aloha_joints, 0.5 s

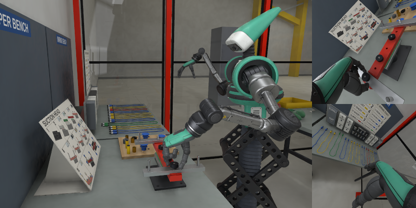R joints 18 55 38 114 63 -111 0, 377 -480 304, 0 0 -100, 100 0 0, 96, tips 15 -12 123, 21 106 124, 4 106 125, -13 107 122, -28 104 102. L joints -21 54 52 87 78 -76 -37, 348 630 111, 2 0 -100, -99 12 -2, 17, tips 11 -25 124, 19 -70 126, 7 -44 70, -10 -42 61, -22 -40 56. Torso joints 311. Base. Camera 279 1348 463, 18 -96 -20, -98 -18 1
[-0.367, 0.948, 0.900, 1.523, 1.367, -1.333, -0.653, 0.18, 0.011, -0.025, 0.124, 0.019, -0.070, 0.126, 0.007, -0.044, 0.070, -0.010, -0.042, 0.061, -0.022, -0.040, 0.056, 0.307, 0.963, 0.668, 1.986, 1.108, -1.937, 0.002, 1.00, 0.015, -0.012, 0.123, 0.021, 0.106, 0.124, 0.004, 0.106, 0.125, -0.013, 0.107, 0.122, -0.028, 0.104, 0.102, 0.311, 0.000, 0.000, 0.000]

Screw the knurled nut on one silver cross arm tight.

[-0.367, 0.949, 0.900, 1.523, 1.367, -1.333, -0.653, 0.07, 0.015, -0.034, 0.122, 0.016, -0.061, 0.124, 0.007, -0.044, 0.070, -0.010, -0.042, 0.062, -0.021, -0.040, 0.055, 0.307, 0.963, 0.667, 1.986, 1.108, -1.937, 0.002, 1.00, 0.015, -0.012, 0.123, 0.021, 0.106, 0.124, 0.004, 0.106, 0.125, -0.013, 0.107, 0.122, -0.028, 0.104, 0.102, 0.311, 0.000, 0.000, 0.000]
